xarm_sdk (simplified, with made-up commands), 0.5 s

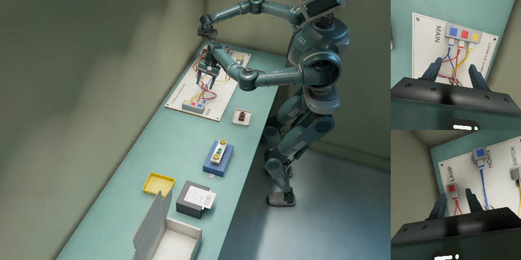R 580 -360 941, -4 -45 -89, -96 26 -8, 46. L 566 51 933, 22 18 -96, 94 -29 16, 65. Base. Camera 453 1507 2106, 8 -69 -72, -99 -11 0
right.set_servo_cartesian([580.3, -360.2, 940.6, -174.6, -26.5, -107.5])
right.set_gripper_position(352)
left.set_servo_cartesian([565.9, 51.5, 932.8, 170.7, -13.7, 75.1])
left.set_gripper_position(502)
base.move(0.0, 0.0, 0.0)

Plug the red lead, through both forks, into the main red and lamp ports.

right.set_servo_cartesian([552.2, -360.0, 974.4, -169.2, -26.1, -109.9])
right.set_gripper_position(427)
left.set_servo_cartesian([524.0, 12.7, 953.7, 162.0, 0.5, 74.3])
left.set_gripper_position(732)
